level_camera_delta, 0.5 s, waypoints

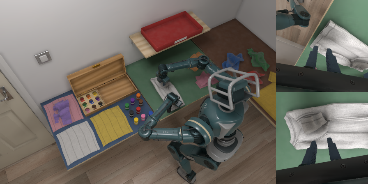R 222 1480 1037, 11 99 12, 62 2 -78, 28. L 317 1492 858, 30 90 31, -74 1 67, 22. Base. Camera 1570, 2 84 54, 100 -2 0

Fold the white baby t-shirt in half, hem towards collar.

R531478495493525506500 L495479491488476510500 B500500500
